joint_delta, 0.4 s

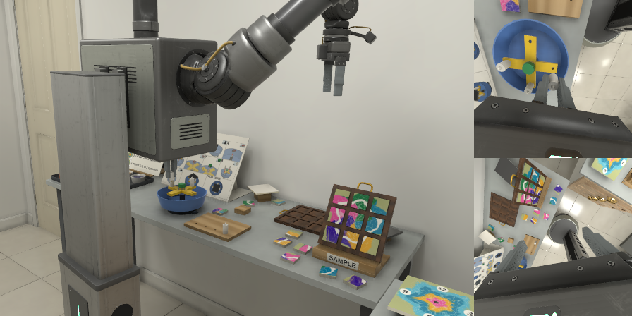R joints 154 43 -128 122 -77 42 -156, 402 -330 1338, 0 0 -100, -72 -70 0, 110. L joints 90 52 -121 127 -64 -18 -110, 369 337 964, 0 0 -100, -100 1 0, 18. Torso joints 881. Base. Camera -545 -888 1415, 70 67 -24, 69 -72 2

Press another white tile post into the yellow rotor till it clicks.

L450492498458534471461482 B500500500
